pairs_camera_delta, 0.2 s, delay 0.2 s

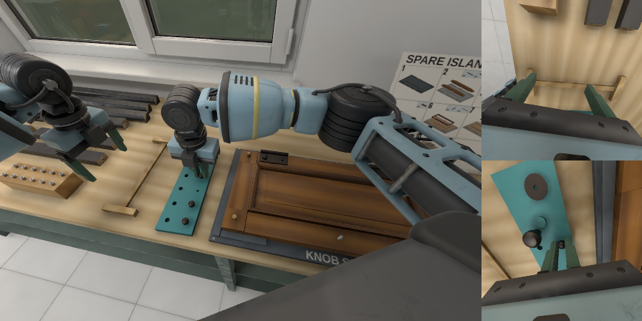R -111 35 508, -1 66 75, 98 15 -12, 14. L -339 1 458, 0 66 75, 31 -72 62, 95. Base. Head -17 49. Camera 439, 0 -66 -75

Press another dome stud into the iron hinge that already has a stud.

R: position x=+6 y=-33 z=-36 grip=-14 | base forward=+0 left=+0 turn_left=+0.0
